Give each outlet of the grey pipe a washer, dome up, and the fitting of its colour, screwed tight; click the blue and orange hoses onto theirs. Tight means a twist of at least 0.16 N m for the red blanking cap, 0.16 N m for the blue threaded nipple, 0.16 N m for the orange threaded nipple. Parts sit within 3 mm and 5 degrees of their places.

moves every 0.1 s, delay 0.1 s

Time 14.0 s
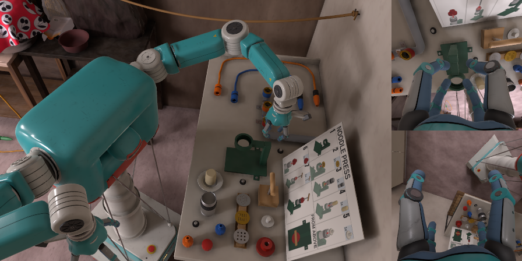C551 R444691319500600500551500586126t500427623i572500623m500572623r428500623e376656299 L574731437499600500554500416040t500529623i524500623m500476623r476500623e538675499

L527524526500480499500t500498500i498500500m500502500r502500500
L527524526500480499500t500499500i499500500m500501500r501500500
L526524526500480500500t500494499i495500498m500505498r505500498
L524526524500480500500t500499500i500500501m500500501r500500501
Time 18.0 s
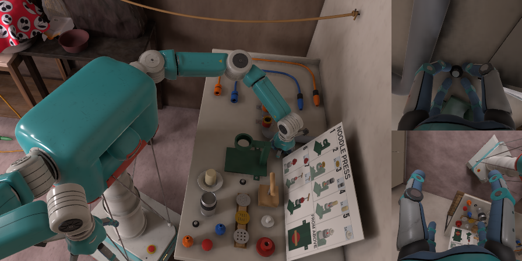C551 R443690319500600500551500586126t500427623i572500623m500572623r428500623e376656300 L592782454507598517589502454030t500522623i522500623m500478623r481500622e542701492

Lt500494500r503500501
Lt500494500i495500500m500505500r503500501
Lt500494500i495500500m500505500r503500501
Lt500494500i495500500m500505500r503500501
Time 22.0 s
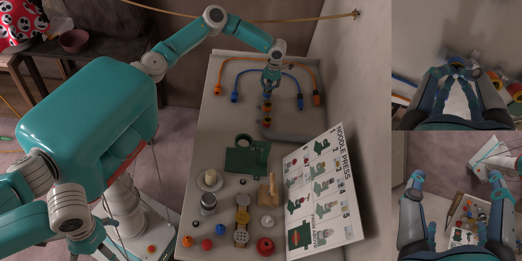C551 R444690319500600500551500586126t500427623i572500623m500572623r428500623e376656300 L586764527500600500588500453008t500508623i511500623m500486623r489500622e519684538

hold
Lt500498500i498500499m500503499
L499498501t500499500i499500500m500501500r501500500
L499497501t500501500i501500500m500499500r499500500
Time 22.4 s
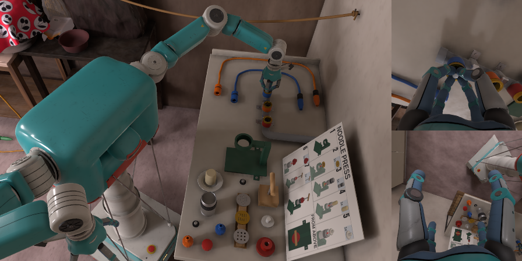C551 R444690319500600500551500586126t500427623i572500623m500572623r428500623e376656300 L586764527500600500588500453009t500509623i512500623m500486624r489500622e519684538

L499494500t500502499i502500500m500498500r498500500
L499484499t500503500i503500500m500497500r496500500
L499472498t500504500i505500500m500496500r495500500
L497459492500499500500t500511500i508500500m500492499r491500500
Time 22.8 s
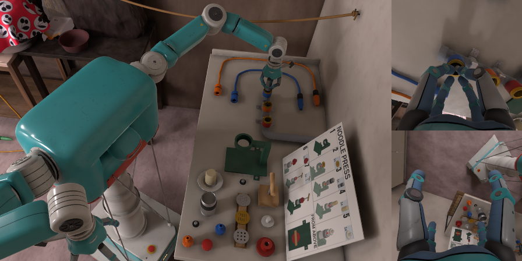C551 R444690319500600500551500586126t500427623i572500623m500572623r428500623e376656300 L586759527500600500588500453014t500511623i514500623m500484624r487500622e519683539

L493454482m500495500
L487465466500498500500m500497500r495500501
L483481452500498500500m500499500
R500499500 L481492446500498501500e504494494
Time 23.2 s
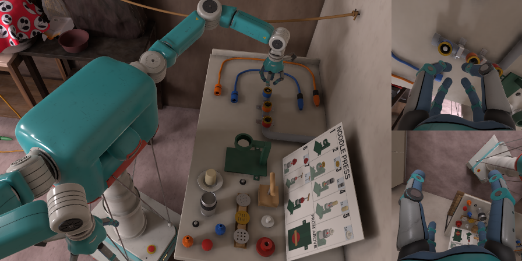C551 R443690319500600500551500586126t500427623i572500623m500572623r428500623e376656300 L582744516501600500589499455029t500521623i521500623m500479623r479500623e515678541

L480498444500498501500r499500500
L480499442
L480499443500498500500
L480499444
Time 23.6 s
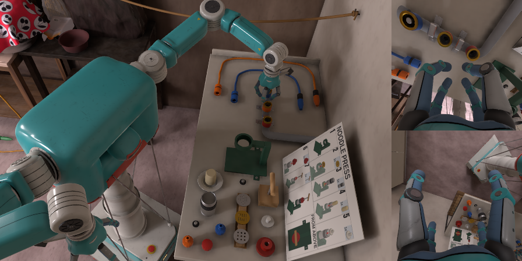C551 R444690319500600500551500586126t500427623i572500623m500572623r428500623e376656300 L574743491500600501590500457030t500522623i521500623m500478623r478500623e518676537

L480499444499498500500
L480499445
L480498444500498501500e521500469
L480498444500498501500e521499465
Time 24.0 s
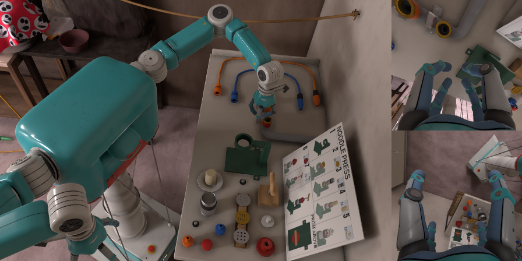C551 R444690319500600500551500586126t500427623i572500623m500572623r428500623e376656300 L566743467500600500591500460030t500522623i521500623m500478623r478500623e526677528

L480499443500498500500e520501463
L480499444e519502459
L480499445500498500500
L480498444499498500500
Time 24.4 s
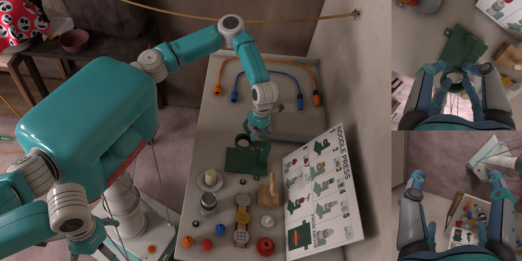C551 R444690319500600500551500586126t500427623i572500623m500572623r428500623e376656300 L558743442500600501593500462030t500522623i521500623m500478623r478500623e535677512

L481501446499498500500
L484512456
L488526467500499500500
L494541483
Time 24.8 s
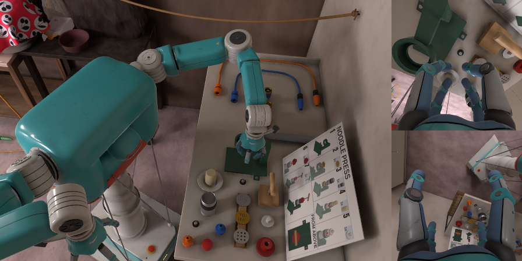C551 R444690319500600500551500586126t500427623i572500623m500572623r428500623e376656300 L550747420500600500593500464030t500522623i521500623m500478623r478500623e540680493

L498548495
L499542501e502519495
L500529501
L500514500
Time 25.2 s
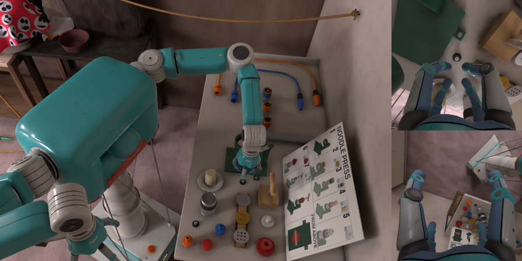C551 R444690319500600500551500586126t500427623i572500623m500572623r428500623e376656300 L550766417500600501594500465030t500522623i521500623m500478623r478500623e542689486

L499504501
hold
hold
hold
hold
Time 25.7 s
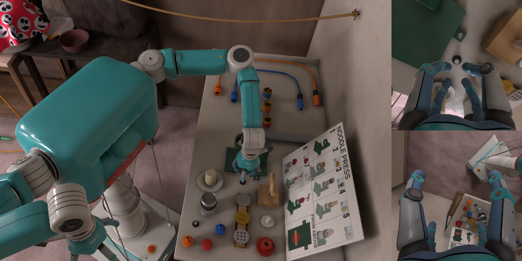C551 R444690319500600500551500586126t500427623i572500623m500572623r428500623e376656300 L549768417500600500594500465030t500522623i521500623m500478623r478500623e542691486

L500510500
L500521501
L500526501
L500523500
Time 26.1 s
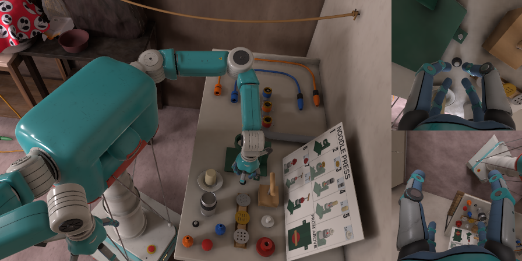C551 R444690319500600500551500586126t500427623i572500623m500572623r428500623e376656300 L550773418500600500594500465030t500522623i521500623m500478623r478500623e542694485

L499518500
L499512500
L499505500
hold
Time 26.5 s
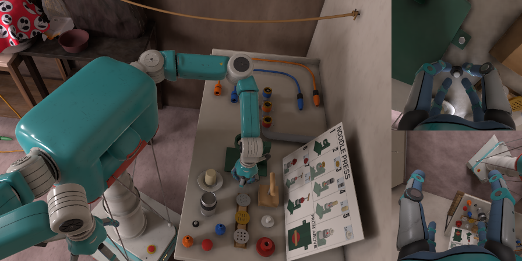C551 R444690319500600500551500586126t500427623i572500623m500572623r428500623e376656300 L550782417500600500594500465030t500522623i521500623m500478623r478500623e542699483

L500499501
hold
hold
hold
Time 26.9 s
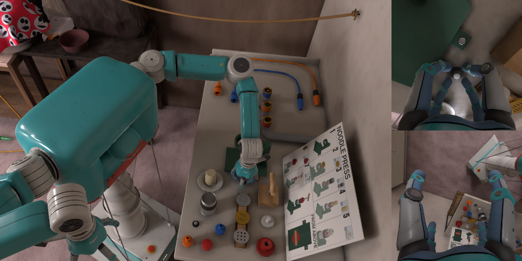C551 R444690319500600500551500586126t500427623i572500623m500572623r428500623e376656300 L550782418500600500594500465030t500522623i521500623m500478623r478500623e542699483

Lt500495500i495500500m500505500r505500500
hold
Lt500495500i495500500m500505500r505500500
Lt500495500i495500500m500506500r505500500
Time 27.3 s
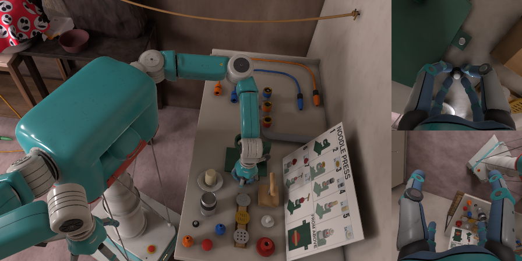C551 R444690319500600500551500586126t500427623i572500623m500572623r428500623e376656300 L550782418500600500594500465023t500518623i518500623m500481623r481500623e542699483

Lt500495500i495500500m500505500r505500500
Lt500495500i495500500m500506500r505500500
Lt500495500i494500500m500506500r506500500
Lt500500499i494500500m500506500r506500500
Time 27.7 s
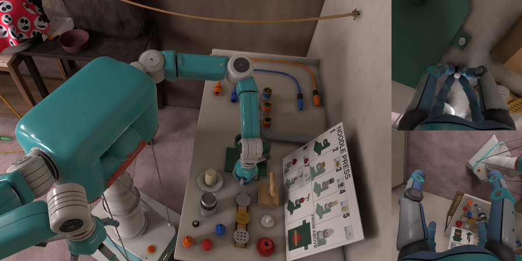C551 R444690319500600500551500586126t500427623i572500623m500572623r428500623e376656300 L550782418500600500594500465013t500513623i513500623m500487624r486500623e542699483

Lt500498499i496500498m500504498r504500498
Lt500496498i494500496m500506496r506500496
L499494500
L499481500
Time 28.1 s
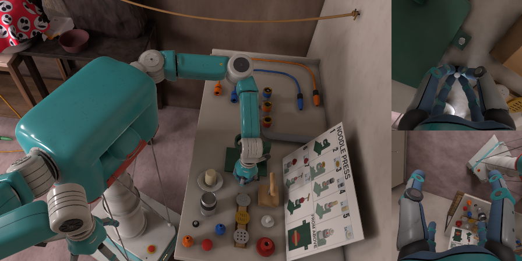C551 R444690319500600500551500586126t500427623i572500623m500572623r428500623e376656300 L550782418500600500594500465011t500512623i513500624m500488624r486500624e542699483

L500465500i494500497
L499452501i496500498r504500498
L499443501r503500499
L499441501e497469506
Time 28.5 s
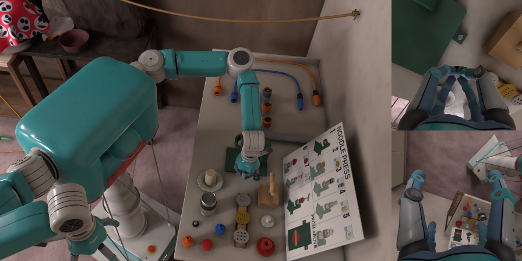C551 R444690319500600500551500586126t500427623i572500623m500572623r428500623e376656300 L550769418500600500594500465009t500511623i511500623m500489623r489500623e542692486

L501445506e496471509
L505453515e495477517
L511469529e494486529
L517485544e492492540
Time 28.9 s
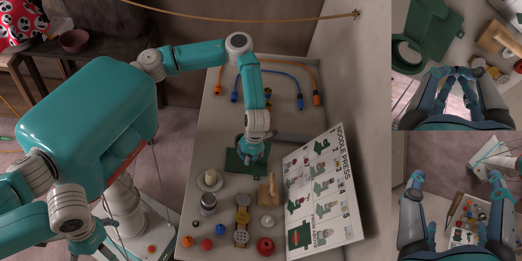C551 R444691319500600500551500586126t500427623i572500623m500572623r428500623e376656300 L551746420500600500594500465009t500511623i511500623m500489623r488500623e540680491

L519496553
L520499556
L520499554500500500500
L521499555
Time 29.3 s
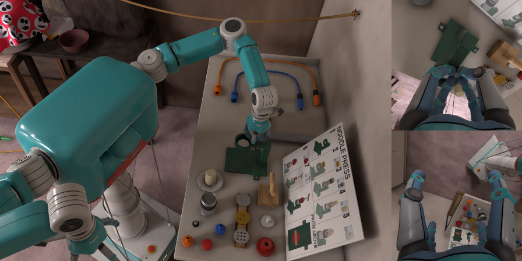C551 R444690319500600500551500586126t500427623i572500623m500572623r428500623e376656300 L559742442500600500594500465009t500511623i511500623m500489623r488500623e536678510

L521499555
L521499555
L521499554
L520499554
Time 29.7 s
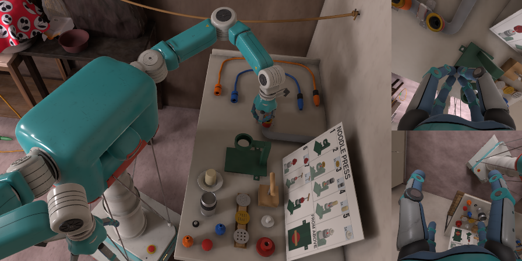C551 R444690319500600500551500586126t500427623i572500623m500572623r428500623e376656300 L568742466500600500594500465009t500511623i511500623m500489623r488500623e528677525

L520499555
L521499556
L520503552
L518510547
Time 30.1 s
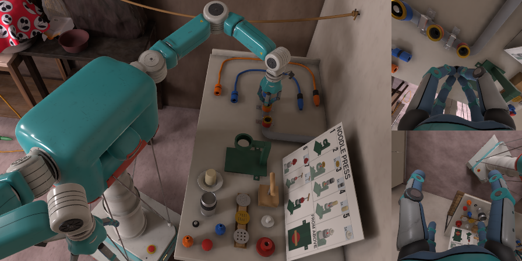C551 R444690319500600500551500586126t500427623i572500623m500572623r428500623e376656300 L577743490499600500594500465009t500511623i511500623m500489623r488500623e521677534

L513517536
L507521519t500496498i497501499m500504499r503501498
L502517507e502501498
L500507501
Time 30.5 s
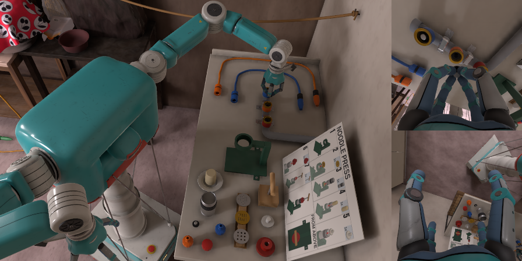C551 R444690319500600500551500586126t500427623i572500623m500572623r428500623e376656300 L582750505499600500594501465009t500511623i511500623m500489623r489500623e519679537

hold
L499499500
hold
hold
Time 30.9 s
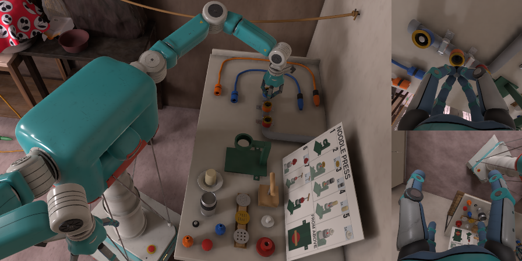C551 R444690319500600500551500586126t500427623i572500623m500572623r428500623e376656300 L582752505499600500594501465009t500511623i511500623m500489624r489500623e520679536

L500508500
L501517500
L501521500
L500522500
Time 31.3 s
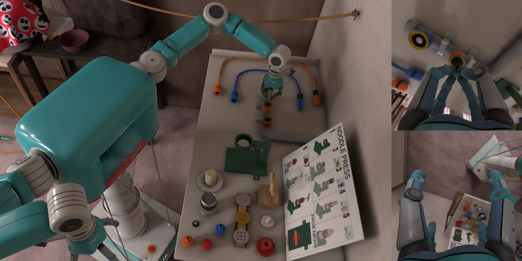C551 R444690319500600500551500586126t500427623i572500623m500572623r428500623e376656300 L583756505499600500594501465009t500511623i511500623m500489624r489500623e521680536

L500517500
L499512501
L499506501
L499501500
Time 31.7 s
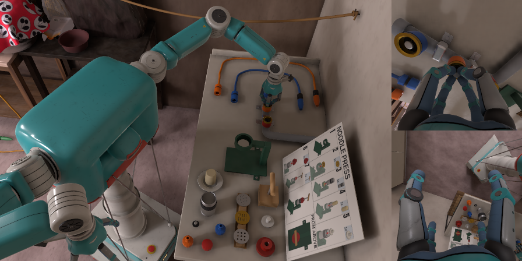C551 R444690319500600500551500586126t500427623i572500623m500572623r428500623e376656300 L583764505500600500594500465009t500511623i511500623m500489624r489500623e522683535

hold
hold
Lt500498499i498500499m500502499r501500500
L500498500t500501500i499500500m500501500r501500500
